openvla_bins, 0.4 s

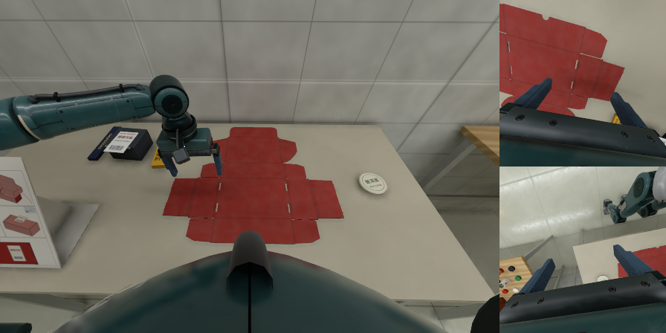R 493 134 71, 0 67 74, -100 0 0, 110. L -140 11 521, 5 67 74, -100 3 4, 110. Base. Head 0 48. Camera 568, 0 -67 -74

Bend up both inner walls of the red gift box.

128 128 128 128 128 128 255 68 146 164 128 130 126 255 128 128 128 128 128
